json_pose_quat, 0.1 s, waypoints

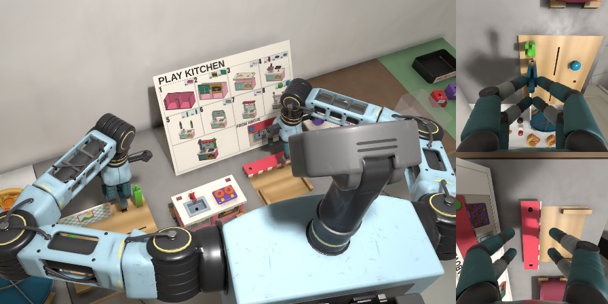R 521 -118 75, 0 0 -100, -96 -27 0, 51, tips 19 -34 131, 19 34 131, -19 34 131, -19 -34 131. L 406 358 128, -3 13 -99, -96 -27 0, 12, tips 18 14 130, 19 -14 131, -19 -6 129, -19 8 129. Base. Camera -221 255 1109, 58 -16 -80, -18 -98 7
{"right": {"position": [0.521, -0.118, 0.075], "rotation": [0.001, 0.798, -0.602, -0.002], "gripper": 0.051, "thumb": [0.019, -0.034, 0.131], "index": [0.019, 0.034, 0.131], "middle": [-0.019, 0.034, 0.131], "ring": [-0.019, -0.034, 0.131]}, "left": {"position": [0.406, 0.358, 0.128], "rotation": [0.042, -0.795, 0.602, 0.053], "gripper": 0.012, "thumb": [0.018, 0.014, 0.130], "index": [0.019, -0.014, 0.131], "middle": [-0.019, -0.006, 0.129], "ring": [-0.019, 0.008, 0.129]}, "base": [0.000, 0.000, 0.000]}

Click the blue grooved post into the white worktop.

{"right": {"position": [0.522, -0.118, 0.075], "rotation": [0.002, 0.795, -0.606, -0.001], "gripper": 0.052, "ring": [-0.019, -0.035, 0.131]}, "left": {"position": [0.381, 0.332, 0.168], "rotation": [0.041, -0.795, 0.602, 0.054], "gripper": 0.000, "thumb": [0.018, -0.001, 0.124], "index": [0.019, 0.009, 0.119], "middle": [-0.019, 0.013, 0.118], "ring": [-0.019, -0.011, 0.119]}, "base": [0.001, 0.000, 0.000]}
